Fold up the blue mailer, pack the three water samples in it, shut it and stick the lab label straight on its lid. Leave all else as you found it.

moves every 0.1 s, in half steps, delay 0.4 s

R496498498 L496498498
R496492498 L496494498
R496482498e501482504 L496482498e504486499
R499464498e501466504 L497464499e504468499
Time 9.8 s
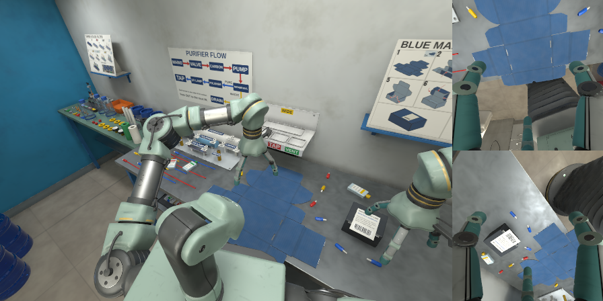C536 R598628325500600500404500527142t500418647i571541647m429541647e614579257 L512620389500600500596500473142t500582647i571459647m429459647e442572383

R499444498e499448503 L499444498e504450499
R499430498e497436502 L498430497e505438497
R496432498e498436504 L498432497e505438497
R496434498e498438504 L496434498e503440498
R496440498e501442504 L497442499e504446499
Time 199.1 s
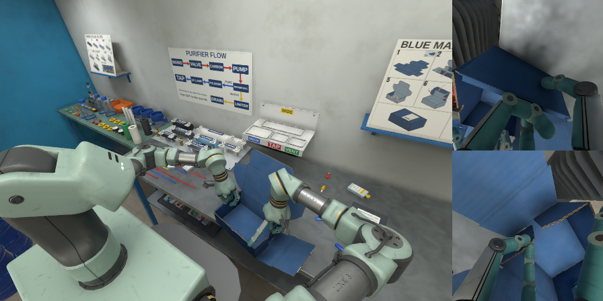C536 R528673360492599493409496542069t500497644i597556627m492508640e570608306 L490677396522596483479521595024t500534639i480512588m503500637e407615411

R498520497509500492500
Ri503502496
R501518497
R501518497
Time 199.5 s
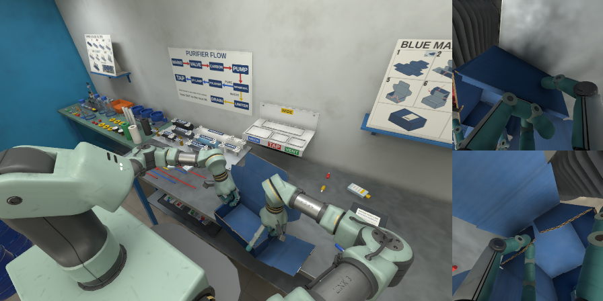C536 R527674359499600499409499542068t500497644i597556627m493509640e570609305 L490677396522596484479521596024t500534639i480512588m503500637e408615411

Ri501502498
hold
hold
Ri492495509
Ri491495510
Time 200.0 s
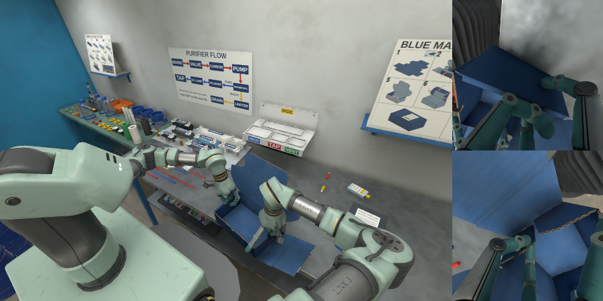C536 R526675359502600503409500542070t500498643i600558624m493510639e570610304 L490677396522596483479521595024t500534639i480512588m503500637e408615411

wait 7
Lt500492500m504506497
Lt500485500m505508495
Lt500485500i503495514m507511493
Lt500485498m507514489
Lt500481494m507516489
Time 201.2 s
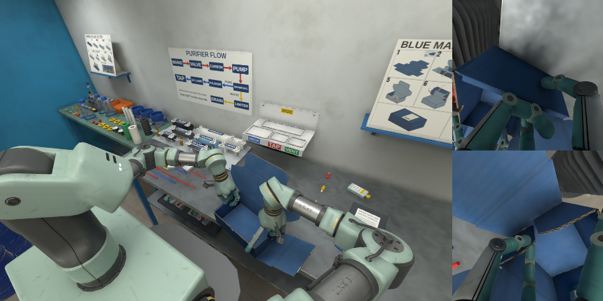C536 R526675359502600503409500541069t500498643i598557626m492509639e570610304 L490677396522596483479521595024t500534639i480512588m503500637e408615411

Lt500479492i505497514
Li506499514m507516489
hold
hold
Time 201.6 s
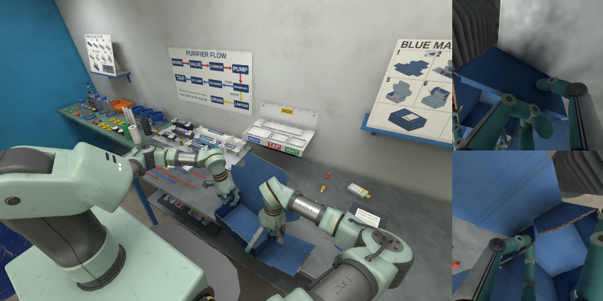C536 R526675359502600503409500541069t500498643i598557626m492509639e570610304 L490677396523596485479520596018t500524641i480511588m503497639e407615411

L505528489496502501500
L505520489494502499500
L505510489493502497500
L505502489
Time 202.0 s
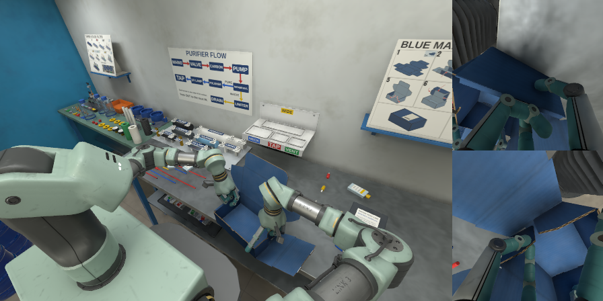C536 R526675359502600503409500541069t500498643i598557626m492509639e570610304 L490677397523596486478519596017t500522642i480510589m502495639e407615411

R502516496496502501500 L505500489493504497500t500492497i503501506m502508496
R504514495495502503500 Lt500487494i505502510m504514492
R504514495493500505500 Lt500484493i507502513m507516489
R504514495492500506500 Lt500480492i508503513m507516489
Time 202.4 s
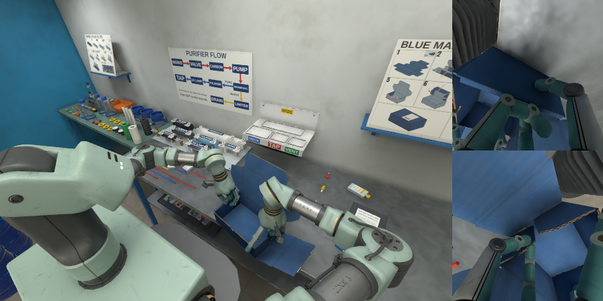C536 R526675359501600503409500541069t500498643i598557626m493509639e570610304 L490677397523596485477520595017t500522642i480510589m502496639e407615411

R502512496492500506500 L504504492t500479492i508503513m507516489
R502512496491500508500i497498503 Li508502513m507516489
R503512498491500508500i498499502 Lt500479492i506499513
R503512498491502508500
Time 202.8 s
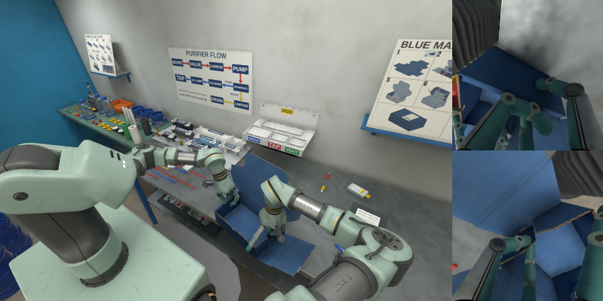C536 R526675359499600501409499541067t500498643i595555630m493510639e570610304 L490676397523596483478522595017t500524643i481511591m502497639e407615411

hold
Rt500509495
hold
hold
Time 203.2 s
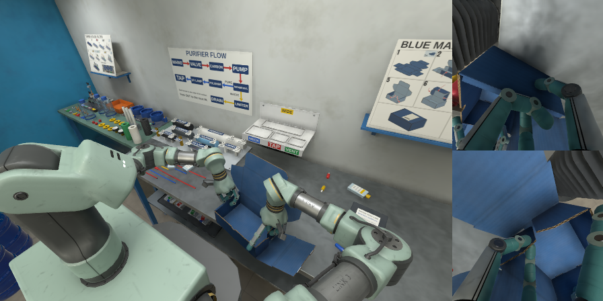C536 R526675359495600497409497541065t500498643i594554631m493510639e570610304 L490676397523596484478522595016t500522645i484515594m501496640e406615411

Ri501500499
Ri496498504
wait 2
Ri497499502
hold
Ri498499502
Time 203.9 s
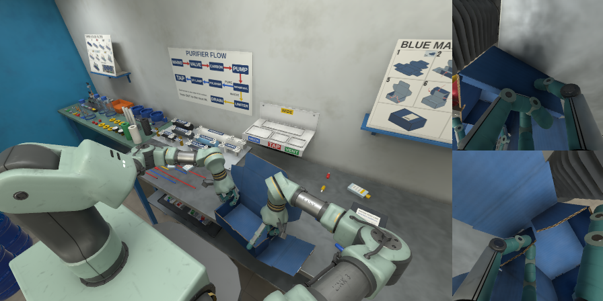C536 R526675360493600495409496542065t500498643i593554632m493510639e570610305 L490676397524596484478522595016t500522645i484514595m501495640e406615411

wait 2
L506504488506502505500
L508500487515502514500
L508498487521502520500
L510496486523502523500
L506496488524500525500
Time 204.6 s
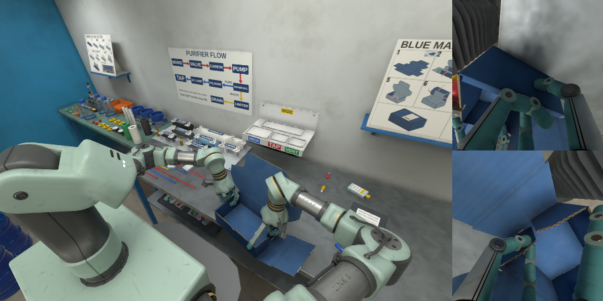C536 R526675360493600495409496542065t500498643i593554632m493510639e570610305 L490676397523596484478522595016t500522645i484514595m501495640e406615411

R501510494 L506496488526500523500i498495500
L506496491520500518500i497495499
hold
L504496495506502505500i498495502
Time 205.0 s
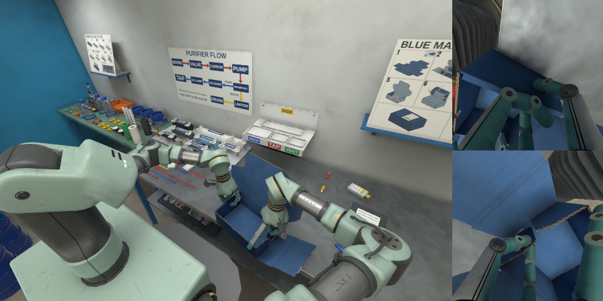C536 R527675359493600495409496542065t500498643i593553632m493510639e570610305 L490676397514599493476510597015t500519645i485516595m501495640e412612411

L504496495i499494505m508516488
Li500493509m507514491
Li501492511m506513491
Li501502501
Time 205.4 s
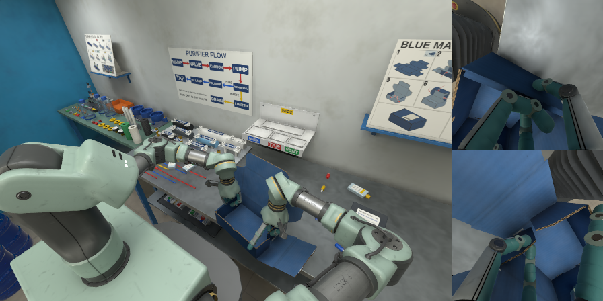C536 R527675359493600495409496542065t500498643i593553632m493510639e570610304 L490676396505600503476498597014t500519645i482513591m501496640e420608411

Li502506496m505512492
L502496496494502495500m505511493
L501494497488502489500i500506493m504509494
L499492498483502483500i501506496
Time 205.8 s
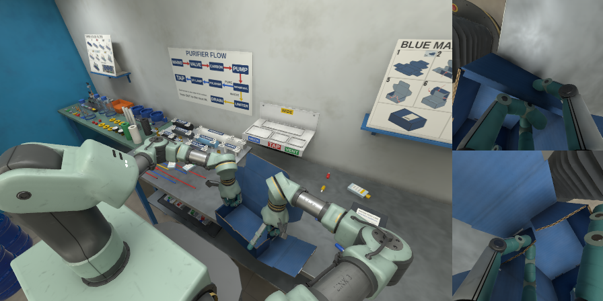C536 R527675359493600495409496542065t500498643i593553632m493510639e570610304 L490676396504600504476497597013t500519645i481507598m501496640e420607411

L499492498482502481500i501505499m504508494
L501492497485502486500i502502505
Li500496505
hold
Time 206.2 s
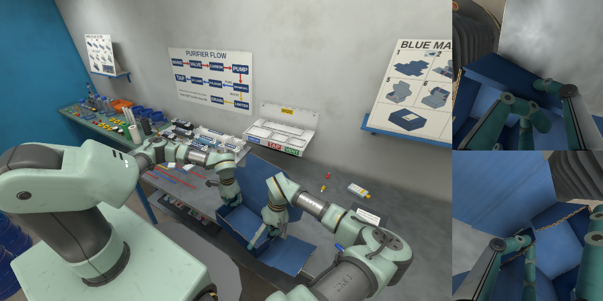C536 R527675359493600495409496542065t500498643i593553632m493510639e570610304 L490676396506600501476501597014t500519645i481511591m501496639e419608411

L503496493498500497500t500485492i499494503m504510494
Li500493505m504510494
Li500493507
Li501492510m505510494
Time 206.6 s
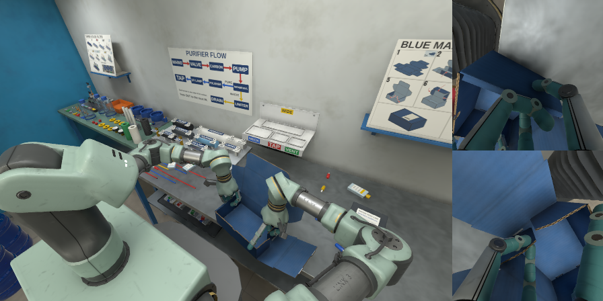C536 R527675359493600495409496542065t500498643i593553632m493510639e570610304 L490675396513599494477509597015t500518644i483514593m500494640e414611411

hold
hold
L504498492503502505500
L506498491508502509500
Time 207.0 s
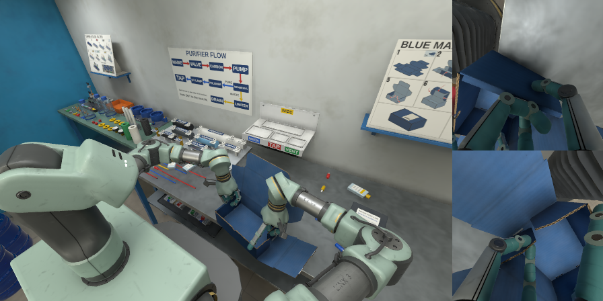C536 R527675359493600495409496542065t500498643i594553632m493510639e570610304 L490675397514599493476510597014t500516644i481510592m500493640e413611412

L506496491512502511500
L506496491512502511500
L504496492510502508500i501507495
Li499508491m504509495
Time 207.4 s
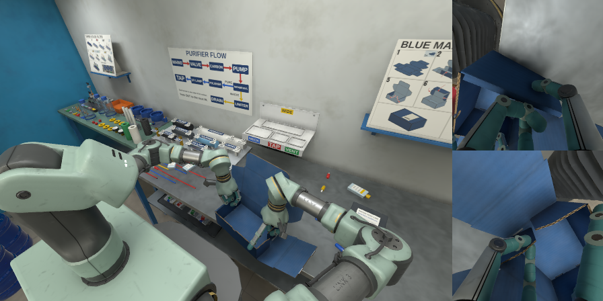C536 R527675359493600495409496542065t500498643i594553632m493510639e570610304 L490675396513599494476509597013t500517644i480505596m500493640e413611411

Li499508490m504508495
L504496495i499507491
Li501505496
Li502502502m503508495
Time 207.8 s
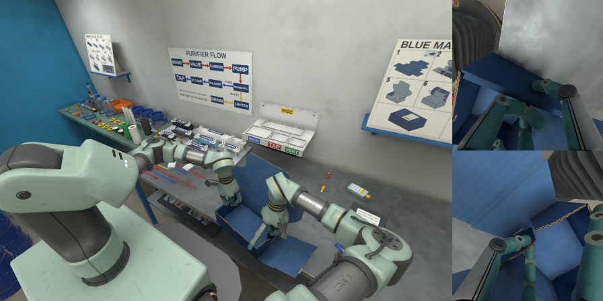C536 R527675359493600495409496542065t500498643i593553632m493510639e570610304 L490676396507600500476502597013t500517644i481505597m500494640e417609411

hold
L504504495
L504512495500500500500
L503518493501500502500
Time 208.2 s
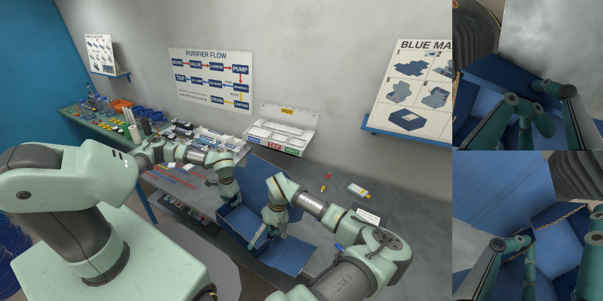C536 R527675359493600495409496542065t500498643i593553632m493510639e570610304 L490675396507600501476501597015t500517644i481514588m500494640e418608411

L504522492503500505500i500496505
L504526492506502505500i501493510
L504532492506502508500i502493513
L504532492505502507500i502492513
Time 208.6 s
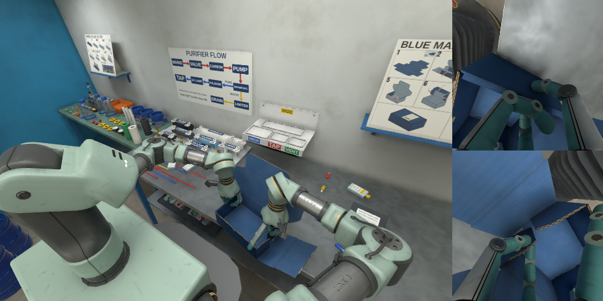C536 R527675359493600495409496542065t500498643i593553632m493510639e570610304 L490676396507600501476501597015t500516644i482514590m500494639e418609411

Li502492514m503509496
L503532491
Lm503509496
hold
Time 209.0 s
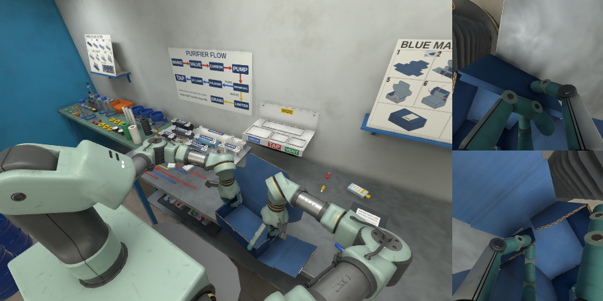C536 R527675359493600495409496542065t500498643i593553632m493509639e570610305 L490677397505600504475497597014t500515643i482514589m500492638e419609411

hold
L505524489
L505514489
L505504489
L505498489
L504496488
Li500497505
Li500495507
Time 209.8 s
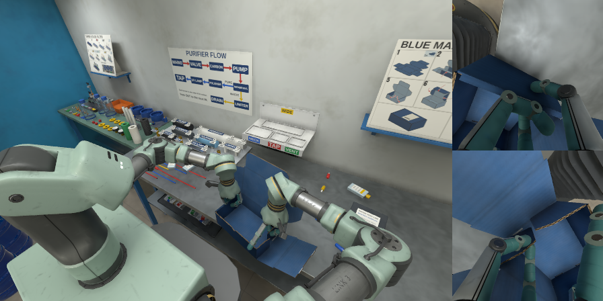C536 R527675359493600495409496542065t500498643i593553632m493509639e570610305 L490677397504600505476496597014t500514643i482513590m500491638e420608411

Lt500490494i500493509m504510495
Li501492512m504509495
Li502491513
Lt500487497i502492513m506513494
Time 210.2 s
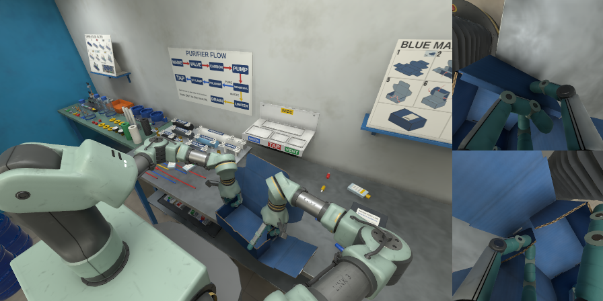C536 R527675359493600494409496542065t500498643i594553632m493509639e570610304 L490676397504600504476497597014t500513643i482512592m499490639e421608411

Lt500484495i504495513m508514490
Lt500482493i506502510
Lt500479490i505504504
Li503505498m508513490
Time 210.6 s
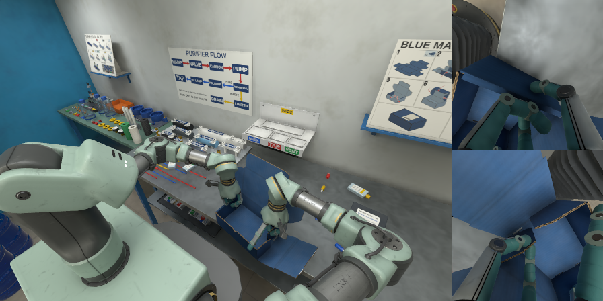C536 R527675359493600495409496542065t500498643i594553632m493509639e570610304 L490676396503600505476496597014t500513643i480509593m499491639e421607411

Lt500479490i502506493
Li501507490
hold
hold
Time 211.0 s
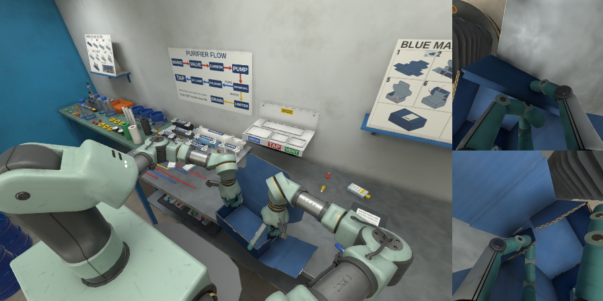C536 R527675359493600495409496542065t500498643i594553632m493509639e570610304 L490676396503600506476495597012t500514646i481505601m500492639e421607411

Lt500486493i500500504
Lt500483492
Lt500479489
Li501498504
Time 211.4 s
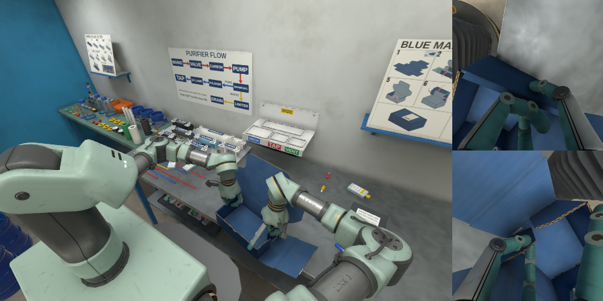C536 R527675359493600495409496542065t500498643i594553632m493509639e570610304 L490676397503600506476495597012t500512646i482511591m499491639e421607411

Li502497506
Lt500479489i503497507
L505504489498502501500
L505504489505502507500t500492496i501500502
L505504489510502510500i501500503
L503504491515502514500t500490495
L503504493516500516500t500487494i501499505
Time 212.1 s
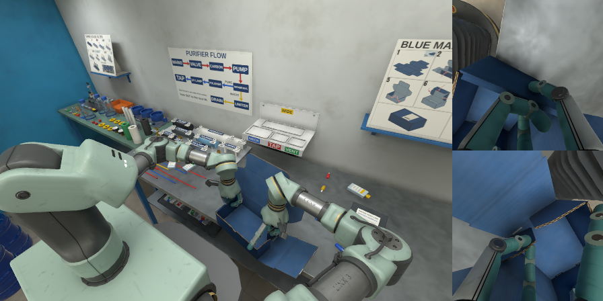C536 R527675359493600494409496542065t500498643i594553632m493509639e570610304 L490676397503600506475495597012t500510646i482510594m499489640e421607411

Lt500484493i501498507
L501504494507500507500t500482491i501497507
hold
hold
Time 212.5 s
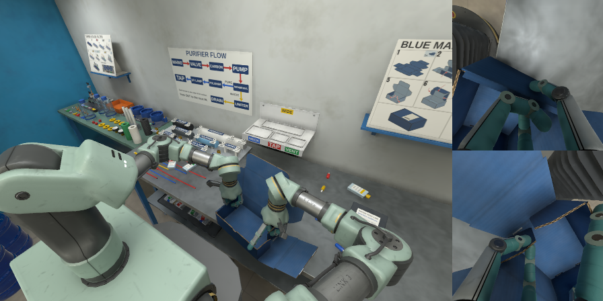C536 R527675359493600495409496542065t500498643i594553632m493509639e570610304 L490676396498599511476489596013t500512647i482511594m499491639e424605411

hold
L498504497495502496500
L497504499490502492500
L497512499490502492500
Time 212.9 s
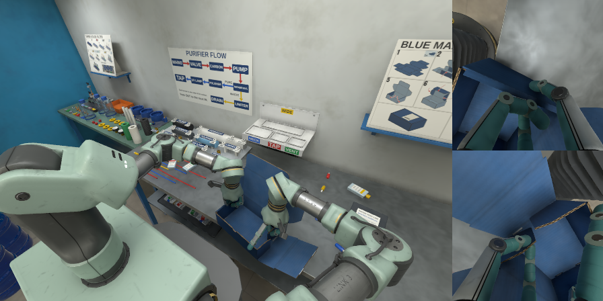C536 R527675359493600495409496542065t500498643i593553632m493509639e570610304 L490676396494599515476484596012t500512647i481509597m499491639e429604410

L497520499
L497530499t500492496i501503497
L497536499t500490495i502505495
L497538499t500488494i502505494
Lt500484493i502505498
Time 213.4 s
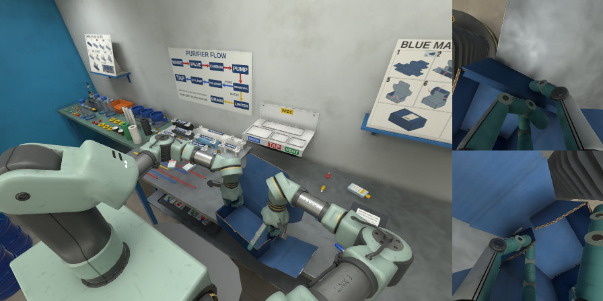C536 R527675359493600495409496542065t500498643i593553632m493509639e570610304 L490676397496599512476487596012t500512647i481508597m499490639e426604410

L495526503i503505505
Li504504509
hold
hold
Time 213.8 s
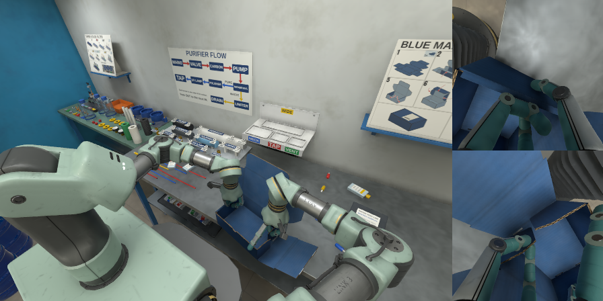C536 R527675359493600495409496542065t500498643i593554632m493509639e570610304 L490677396498599512476488596013t500515648i481510589m500493637e426606410

L493530505494502499500
L495536506492502496500
L495540506489502495500
L493546507488502494500i502499510
